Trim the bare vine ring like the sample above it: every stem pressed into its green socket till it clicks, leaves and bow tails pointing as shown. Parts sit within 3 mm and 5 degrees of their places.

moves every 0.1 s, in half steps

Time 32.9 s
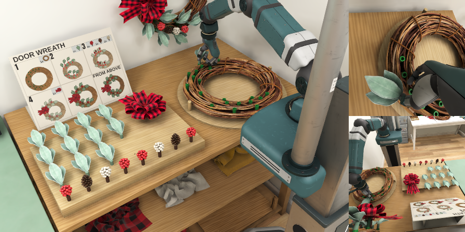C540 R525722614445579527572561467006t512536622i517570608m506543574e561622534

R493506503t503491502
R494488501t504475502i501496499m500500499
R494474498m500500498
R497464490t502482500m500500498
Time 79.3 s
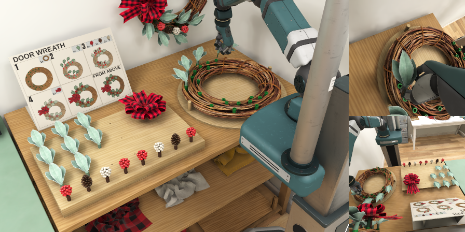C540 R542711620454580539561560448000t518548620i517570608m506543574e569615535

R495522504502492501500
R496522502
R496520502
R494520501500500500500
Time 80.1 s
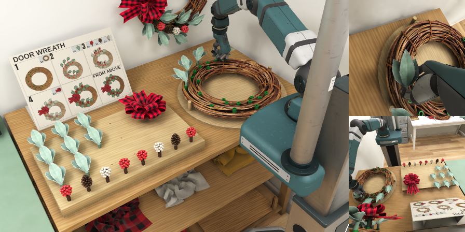C540 R539720621453580538562560450000t518548620i517569607m506543574e568622537

Rt502510495
Rt502512494
Rt502511495
Rt504497502i500499500
Rt503489504
Rt502482506
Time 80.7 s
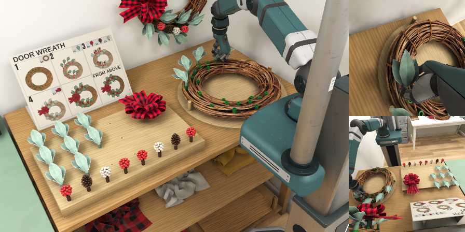C540 R539720621453580538562560450000t520547621i517570607m506543574e568622537

Rt504483505
Rt502495501
Rt501504499
hold
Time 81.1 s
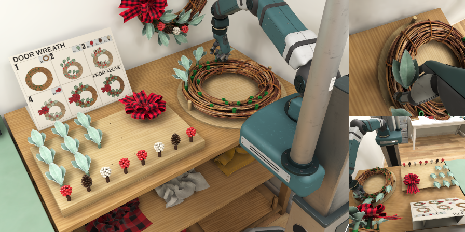C540 R539720621453580538562560450008t523534625i517569607m506543574e568622537

Rt499504499
hold
hold
R501500498
R501500496
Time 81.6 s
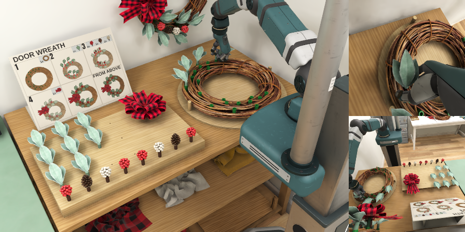C540 R539720621453580538562560450004t522538624i517569608m506543574e568622537

R499498492
R494494488t497502500
R498490486t495503500i500501500
R502486487498504499500t495503499
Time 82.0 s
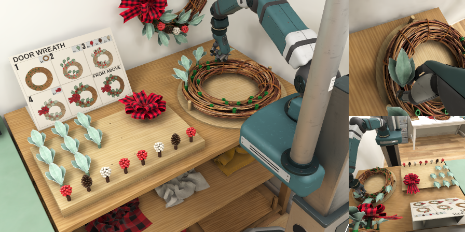C540 R539719619453580538562560450002t520539625i517569608m506543574e567619536

R509488491498522499500t496502499
R512492497500540500500
R513496499500550500500
R512498501500548500500
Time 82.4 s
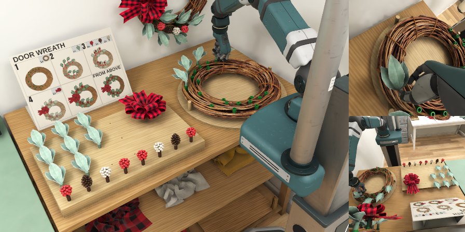C540 R541717618465580549547560435001t516541624i517570608m506543574e568616535

R506500499500528500500
R500500500500510500500
R500500500
hold
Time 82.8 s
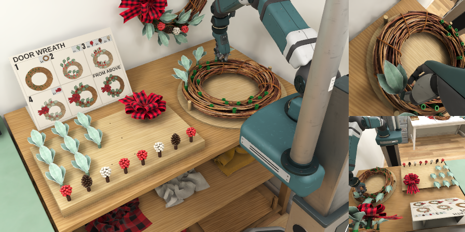C540 R542717618471580553538560430001t516541624i517570608m506543574e568616535

hold
R502502501
R503504500
R501510498
R500514500t500501500
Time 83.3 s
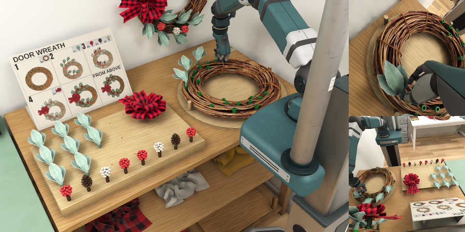C540 R543718618471580553538560430001t516541624i517570608m506543574e568616535

R500518500t500505497
R502524501t502505497
R502530501t502505498
R500532500t502506498
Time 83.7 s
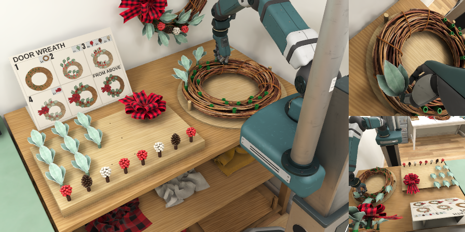C540 R543720618471579554538561431004t514538623i517570608m506543574e568618535

R500530500
R500530503
R498528503
R498528503t502509498
R498524503t502491502
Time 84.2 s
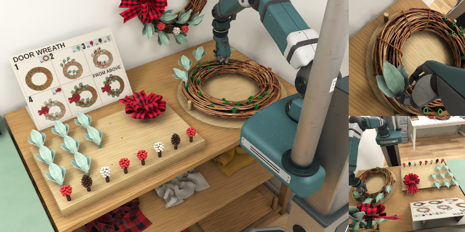C540 R543720618471579555538562431006t513536623i517570608m506543574e568617535

R498508503t502475501i501496499m500500499
R498490503m500500498
R493472503i500497499m500500497
R495462494t500495498i500498500
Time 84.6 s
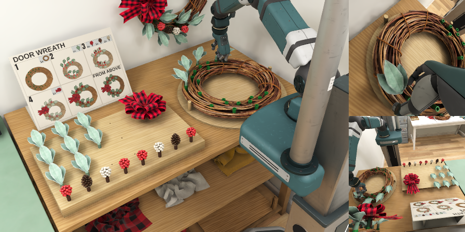C540 R542717618471580553538560430027t515512624i518566607m506543572e568616535

R496460492t500493496i500501501m500500502
R495460496t500501490i500501501
R497460498t501506484
R497460498t501510486
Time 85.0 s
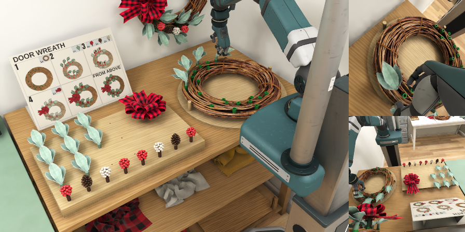C540 R541708617471580553538560430024t516516612i518567608m506543574e568610532

R493466493498496499500t501509492
R489474487498492499500t501508497
R482486480500490500500t500504499
R479492475500488500500t500504500
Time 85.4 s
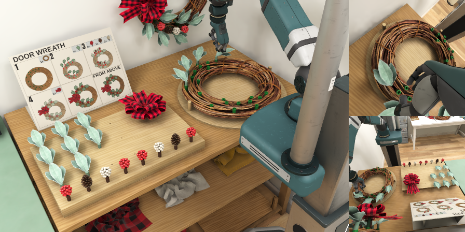C540 R538703613468580551542560432016t517524606i518567608m506543574e567606530

R478498472500486500500i500499500
R477500471500486500500t500507498i501492497m500500498
R473500468500484500500t500502500i499500500m500501500
R470498463500480500500i499502501m500500501
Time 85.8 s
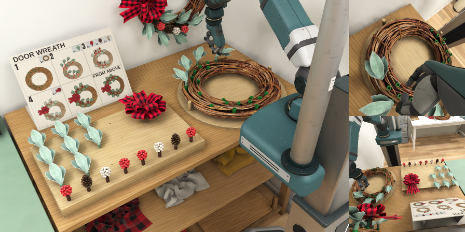C540 R532703606462580547550560438010t517528606i518564607m506544574e565601526

R457500447500474500500t500498501m500500501
R442500431500466500500
R431500418498458499500
R424500410498454499500
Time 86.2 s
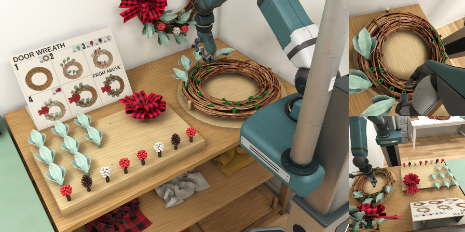C540 R519703590451580535565560454013t517527606i517567608m506543574e560595519

R422500409500454500500
R422500409500454500500
R424500408498454499500
R421500408500452500500
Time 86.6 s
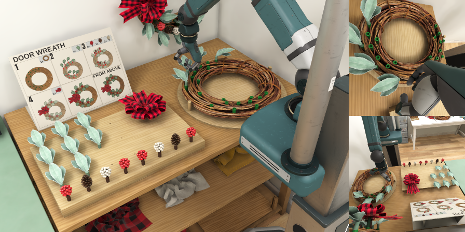C540 R501703569442580515577560479013t517527606i517567608m506543574e553590510

R421500408500452500500
R420498410500454500500
R420500410500454500500
R420500410500454500500
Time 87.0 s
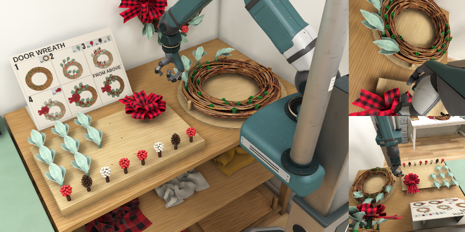C540 R483703548440580494579560508013t517527606i517567608m506543574e545588501

R420500410500454500500
R420500410500454500500
R420500410500452500500
R418500409500452500500
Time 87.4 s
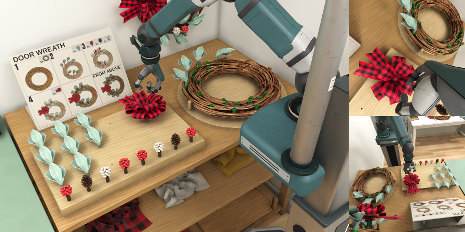C540 R465703527446580473572560535013t517527606i517567608m506543574e537590493

R418500409500454500500
R417500410500454500500
R417500410500454500500
R418500409500454500500
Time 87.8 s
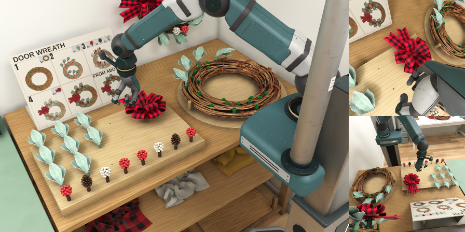C540 R447703506460580456555560558013t517527606i517567608m506543574e527597484

R422504414500456503500
R429512421500460503500
R443536439500468500500
R462560457500478500500
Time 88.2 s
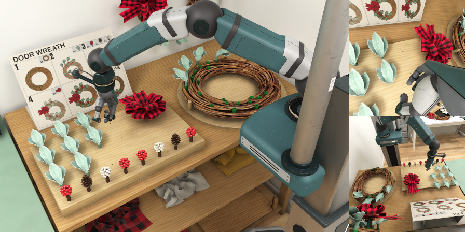C540 R433709490474580446537560571013t517527607i517567608m506543574e518608477

R481560479500490503500
R495546494
R500524500
R502508501500500500500
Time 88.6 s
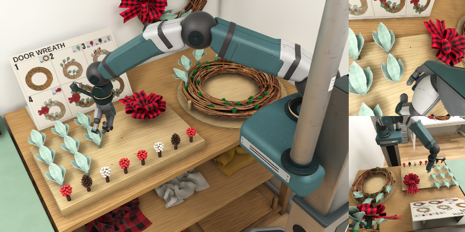C540 R432717488474580446535560572013t517527607i517567608m506543574e515615476

hold
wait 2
R499500502
Rt501514505
Rt501515504
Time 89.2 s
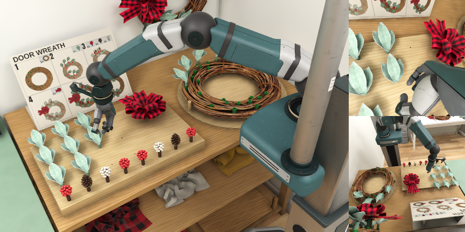C540 R432717488474580446535560572011t517529608i517567608m506543574e515616476

Rt501514504
Rt500506503
Rt500502504
Rt499499504
Rt499498504
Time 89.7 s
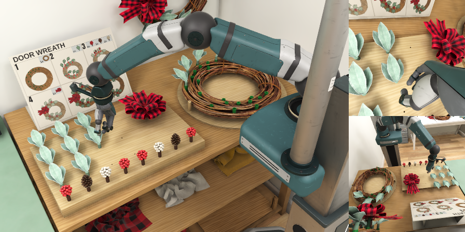C540 R432717488474580446535560572001t516539619i517567608m506543574e515616476

Rt499498504
Rt499498504
Rt500498503
Rt500497503
hold
Rt499497502
R500512500t499498502
R499534502t499498502
R496550502t500498502
